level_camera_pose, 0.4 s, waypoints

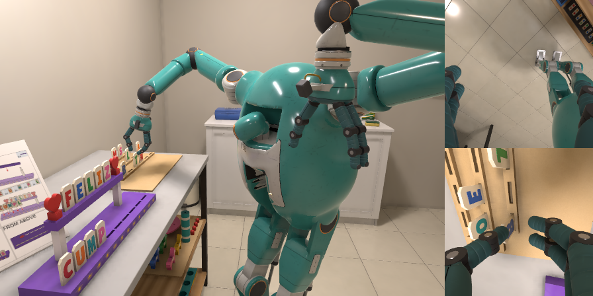R -357 361 1250, -26 96 4, 95 27 -14, 22, tips 0 -21 146, 12 19 147, -12 19 146. L 190 162 566, 0 100 0, -56 0 83, 126, tips 0 75 145, 12 -74 147, -12 -74 147. Base. Camera 488, 0 27 96, 100 0 0
R411590563474596504595527486022t500500500i500500500m500500500 L548541391500600500444500583126t500500500i500500500m500500500 B500500500

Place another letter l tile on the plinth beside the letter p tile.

R394591595476597503596525487023 L547541391
